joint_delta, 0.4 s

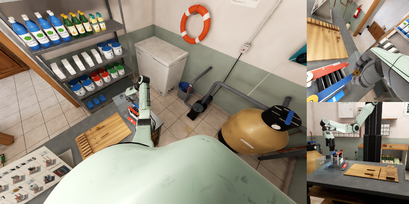R joints 39 34 71 37 -96 -74, 622 -278 188, 0 0 -100, 75 67 0, 17, tips 19 37 148, 30 73 150, 8 72 150, -13 51 67. Torso joints 831. Base. Camera 84 -49 940, 43 -39 -82, -67 -74 0

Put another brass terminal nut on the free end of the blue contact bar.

R500497486499514490485t500507498i499496499m500497499r500500500 B500500500
